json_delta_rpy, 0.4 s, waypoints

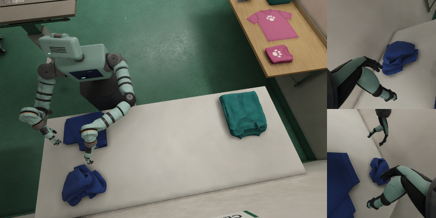R 544 -187 203, 8 -3 -100, 89 45 6, 65, tips 13 0 105, 18 78 106, 3 78 105. L 680 36 191, 5 0 -100, -92 39 -5, 70, tips 13 2 104, 18 -81 106, 3 -81 105. Base. Camera 831 445 1147, -37 5 -93, 15 99 0

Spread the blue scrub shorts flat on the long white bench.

{"right": {"position": {"x": 0.1, "y": -0.4, "z": -0.1}, "grip": 0.80, "thumb": {"thumb_x": -0.1, "thumb_y": -0.2, "thumb_z": 0.0}, "index": {"index_x": 0.0, "index_y": 0.2, "index_z": 0.0}}, "left": {"position": {"x": 94.0, "y": -60.6, "z": -57.5}, "rotation": {"roll": -3.8, "pitch": -22.1, "yaw": 10.2}, "grip": 0.93, "thumb": {"thumb_x": 0.1, "thumb_y": 2.4, "thumb_z": -0.1}, "index": {"index_x": -0.1, "index_y": -2.2, "index_z": -0.1}, "middle": {"middle_x": 0.1, "middle_y": -1.8, "middle_z": -0.1}}, "base": {"forward": 0.0, "left": -0.1, "turn_left": 0.0}}
